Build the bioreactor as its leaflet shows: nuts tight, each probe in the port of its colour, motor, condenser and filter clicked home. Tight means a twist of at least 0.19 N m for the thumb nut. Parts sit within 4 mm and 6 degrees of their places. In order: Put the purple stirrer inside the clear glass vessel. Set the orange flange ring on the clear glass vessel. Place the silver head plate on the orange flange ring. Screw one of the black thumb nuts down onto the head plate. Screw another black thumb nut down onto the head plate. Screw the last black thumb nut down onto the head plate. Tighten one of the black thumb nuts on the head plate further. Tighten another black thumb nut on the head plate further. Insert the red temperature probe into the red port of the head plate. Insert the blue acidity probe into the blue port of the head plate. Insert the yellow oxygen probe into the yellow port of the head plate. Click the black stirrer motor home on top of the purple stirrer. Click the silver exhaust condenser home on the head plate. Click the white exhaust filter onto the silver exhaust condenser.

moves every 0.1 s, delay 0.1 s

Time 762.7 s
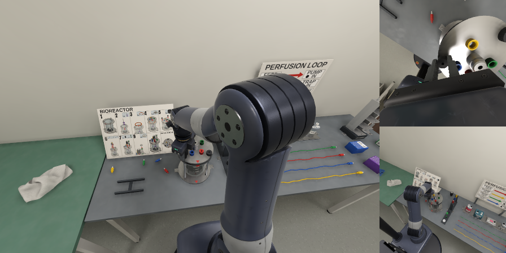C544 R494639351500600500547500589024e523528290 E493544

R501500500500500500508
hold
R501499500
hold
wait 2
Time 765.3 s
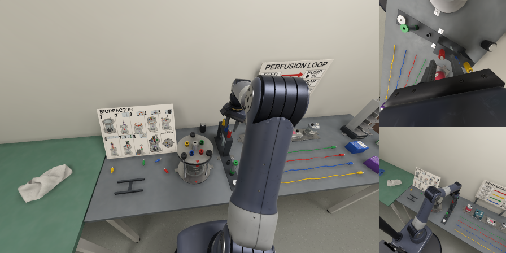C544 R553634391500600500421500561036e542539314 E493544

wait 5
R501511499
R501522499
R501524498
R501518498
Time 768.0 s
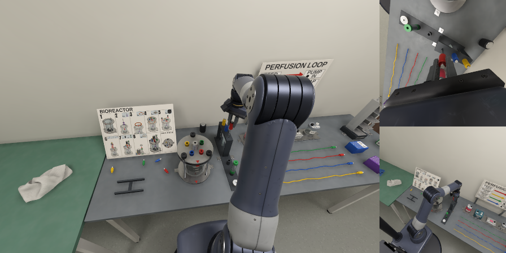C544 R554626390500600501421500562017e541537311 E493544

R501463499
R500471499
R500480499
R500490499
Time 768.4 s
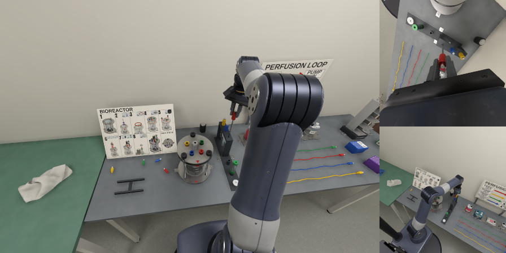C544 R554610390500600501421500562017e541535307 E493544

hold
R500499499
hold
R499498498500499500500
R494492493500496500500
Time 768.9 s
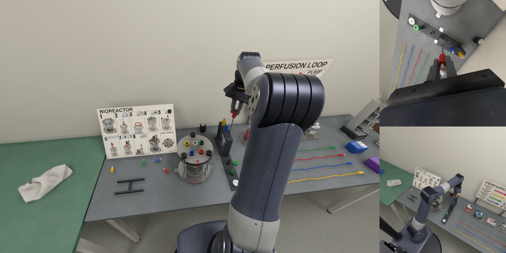C544 R554607390500600501421500562017e540535307 E493544

R486486487500492500500
R475483478500483500500
R467483471499473500500
R462484467499468500500
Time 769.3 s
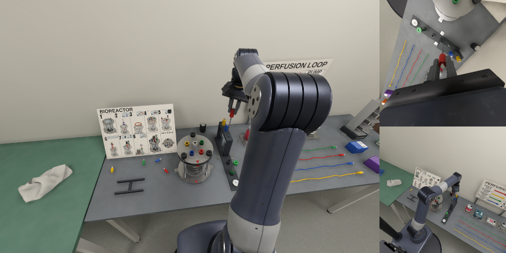C544 R547603385500600501414500550017e538532301 E493544

R461487467500467501500
R460488466500467501500
R461489466499468501500
R464491468499470500500
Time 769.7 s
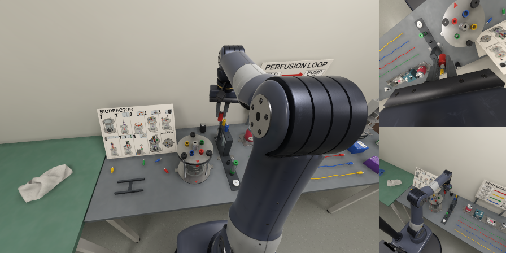C544 R530597371500600501400500503017e533527286 E493544

R469494472500474500500
R476497479500482501500
R484499486499491501500
R491500492
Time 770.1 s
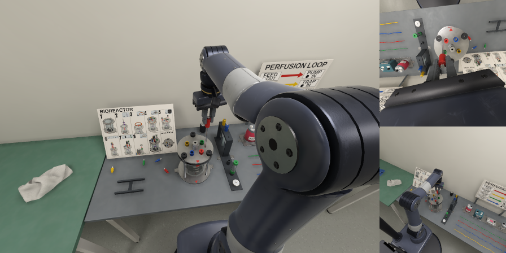C544 R516594359500600500406500466017e532525276 E493544

R495501496500499500500
R499501498
hold
hold
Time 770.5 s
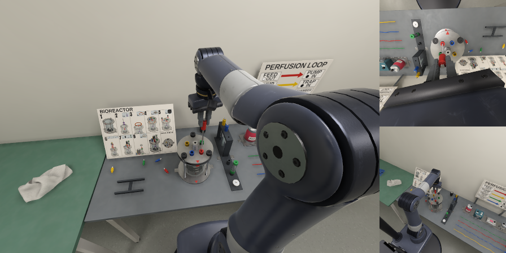C544 R513594357500600500407500463017e532525275 E493544

hold
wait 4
R500504501
R500509501
R500515500
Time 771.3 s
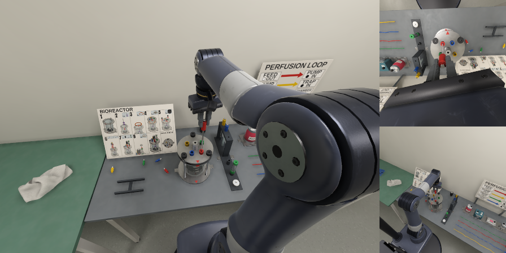C544 R513596357500600500407500463017e532525275 E493544

R500520500
R500526500
R501530500
R501532500
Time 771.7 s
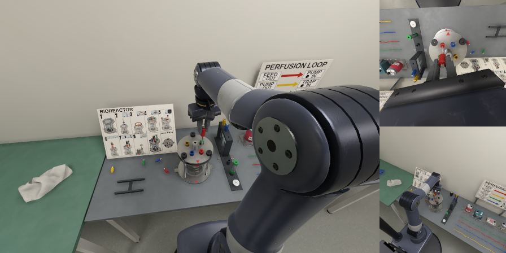C544 R513606357500600500407500463017e532525277 E493544

R500533500
R500532499
R500531500
R500527500
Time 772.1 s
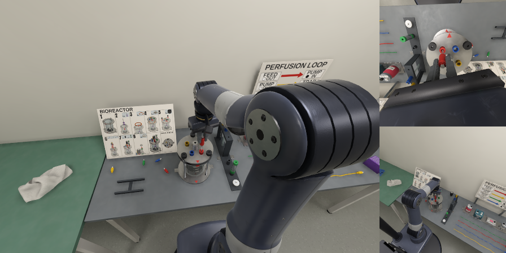C544 R513620357500600500407500463017e530526281 E493544

R500522500
R500515500
R500511500
R500506500
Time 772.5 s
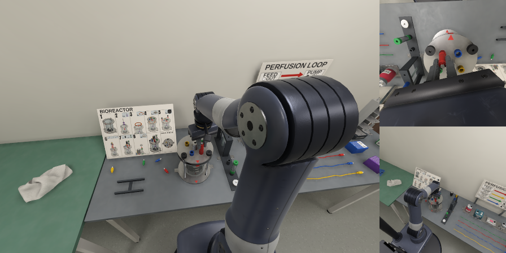C544 R513629357500600500407500463017e529527286 E493544

R500502500
hold
hold
R500500500500500501511
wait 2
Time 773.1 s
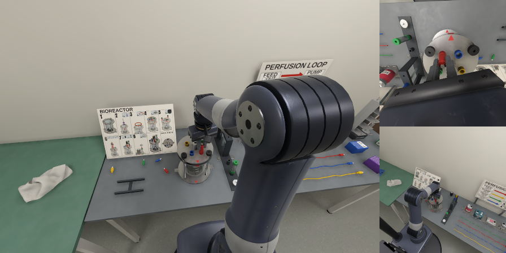C544 R513630357500600500407500463020e529527287 E493544

hold
hold
hold
R501489499
R500478499500500500505
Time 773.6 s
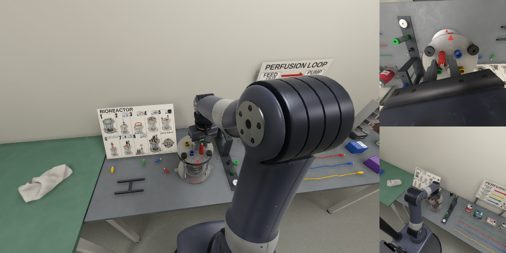C544 R513630357499600500407499463028e529527287 E493544

R498475498500503500500
R493478497500507500500
R481487494500519500500
R469499490500531500500
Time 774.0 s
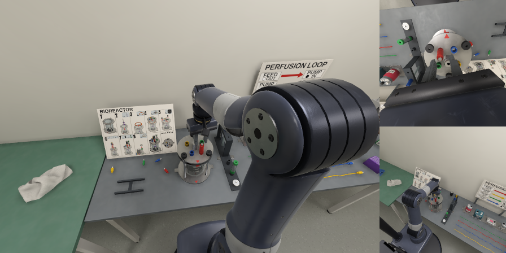C544 R511620357499600500404499471033e530526282 E493544

R465512489500539500500
R467523490500542500500
R476530492500539500500
R486531495500532500500
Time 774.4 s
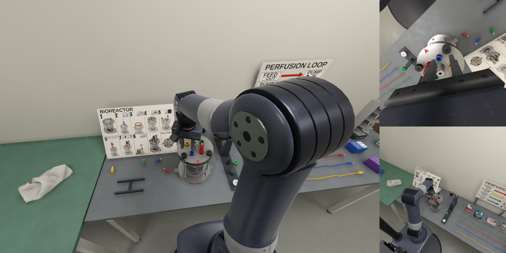C544 R496627352500600500404500528033e527526283 E493544

R494525498500519501500
R499518499
R501511499
R501506500
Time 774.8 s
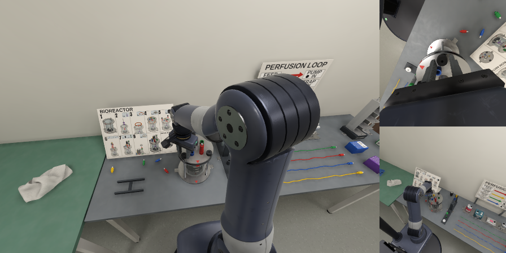C544 R493637351500600500413500549033e523528289 E493544

hold
hold
hold
R501500499500500500493
hold
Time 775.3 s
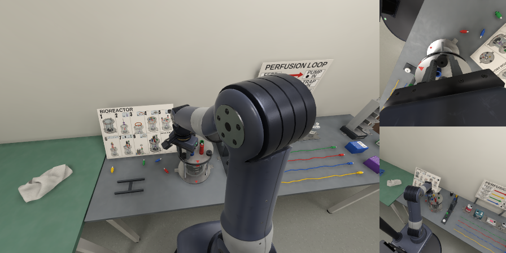C544 R494638351500600500413500549028e523528289 E493544

R500500500500500500493
hold
R500499500500500500493
hold
R500499500500512500500
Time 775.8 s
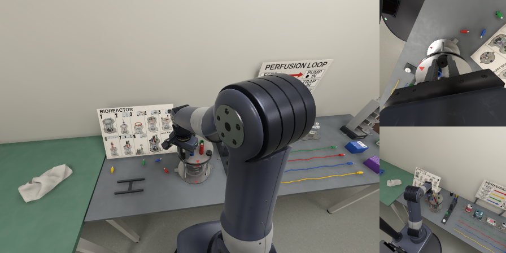C544 R494638351500600500413500549024e523528290 E493544

R500499500500535500500
R500499500500551500504
R499500500500557500504
R499500501500557500500
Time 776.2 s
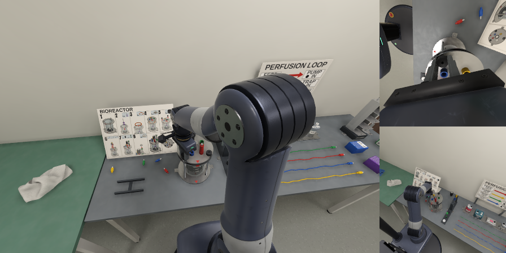C544 R494638351500600500449500586025e522528290 E493544

R499500501500558500500
R500499501501545500500
R500499501500522500500
hold
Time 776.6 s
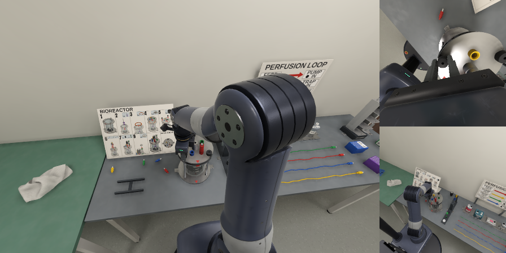C544 R494638351500600500516500599025e523528290 E493544

hold
R501499501501502500510
R501499501501502500507
R501500501500501500500
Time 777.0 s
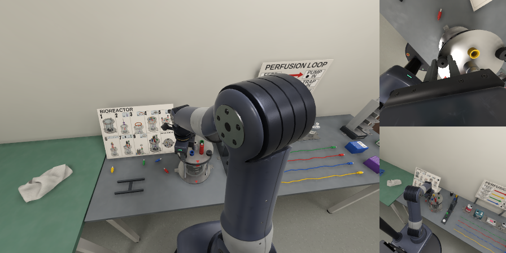C544 R494638351500600500519500598031e523528290 E493544

hold
hold
hold
R501489499
R501479502500499500500
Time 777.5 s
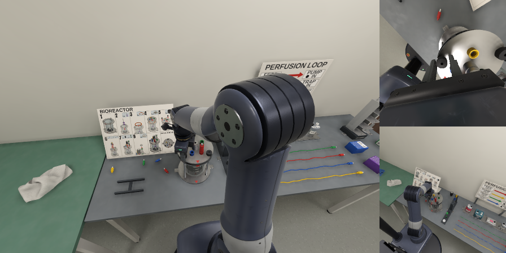C544 R494638351500600500519500598032e522528290 E493544

R504475511500493500500
R509478523500487500500
R513484535500481500500
R514492543500477500500
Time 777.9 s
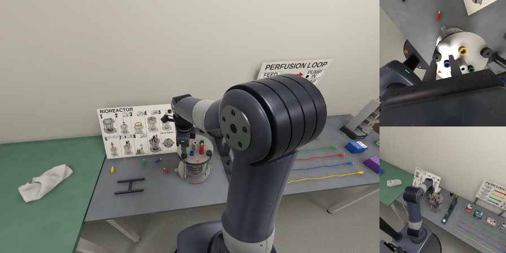C544 R495629357500600500509500600032e524528289 E493544

R515500547500476500500
R515506545500476500500
R513514537500479500500
R510520528501484500500
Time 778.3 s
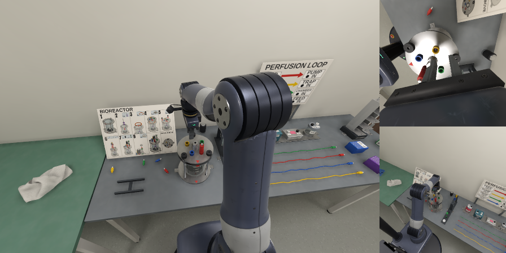C544 R502629378500600499470501595032e523535306 E493544

R506519515501491500500
R502515504
R500511499
R500506498
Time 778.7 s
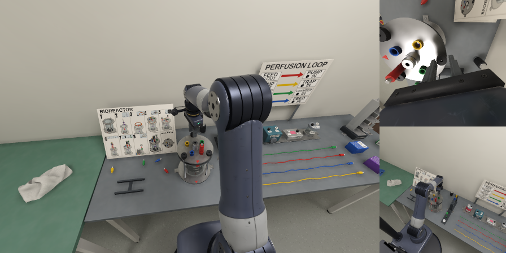C544 R504637384500600500459500591032e522538311 E493544

R501503499
hold
hold
hold
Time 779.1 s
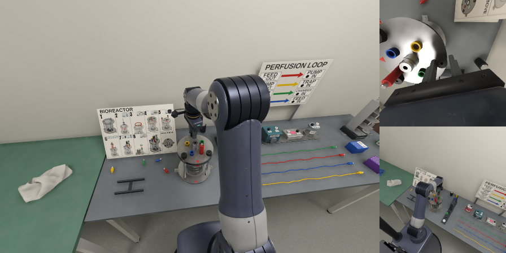C544 R504638384500600500460500591032e522538311 E493544

R501499499500500501493
hold
R500499500500500500493
hold
R500499501501500500493
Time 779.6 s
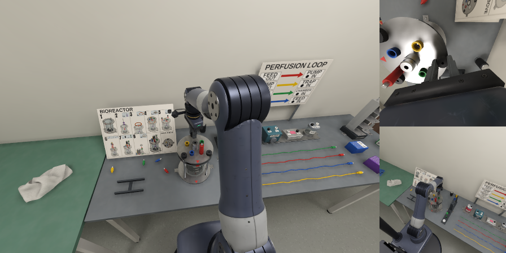C544 R504638383500600499460500592024e522538312 E493544

hold
R500499501500509500500
R500499501500525500500
R499499501501528500500
R499499501501516500504
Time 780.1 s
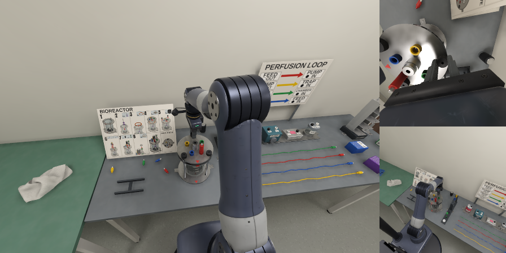C544 R504638383500600499479501598025e522538312 E493544

hold
hold
hold
hold
R500499501500501500510
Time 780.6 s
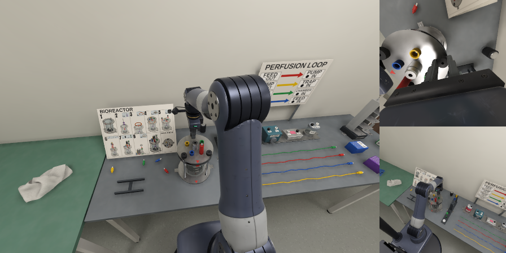C544 R504638383500600500487500599025e522538311 E493544

R500499501500501500507
hold
hold
hold
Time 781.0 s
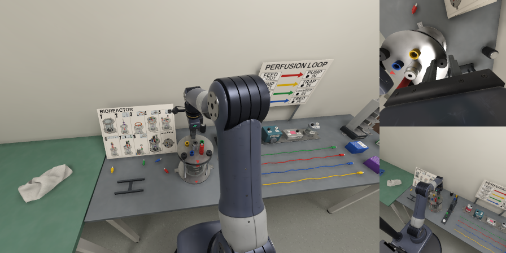C544 R504638384500600500488501599032e522538312 E493544

hold
R501489500
R503480500500500500504
R512478504501496501500
R524482509500491501500
